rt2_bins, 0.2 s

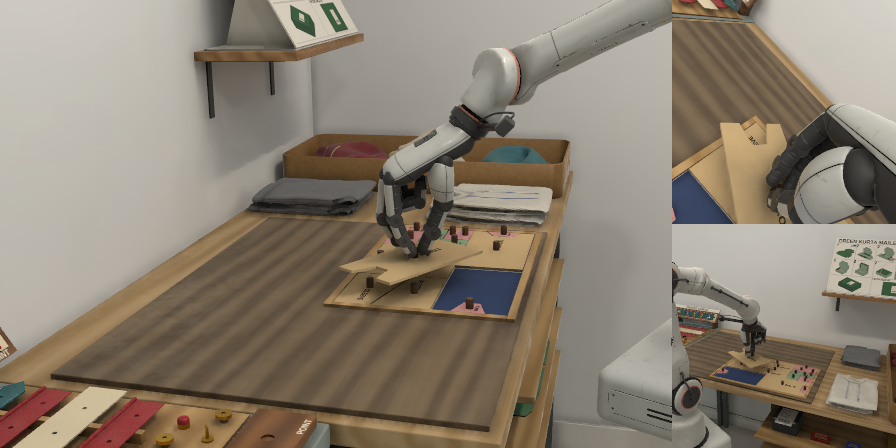R 495 184 83, 2 -1 -100, 76 65 1, 1, tips 21 55 177, 34 77 178, 9 77 178, -14 58 86, -31 57 78. Base. Camera -323 1276 503, 65 -71 -27, -75 -66 -3

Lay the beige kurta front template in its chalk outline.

0 105 114 126 128 128 163 255 128 128 128 128 128 128 128 128 128 128 128 128 128 128 128 128 128 128
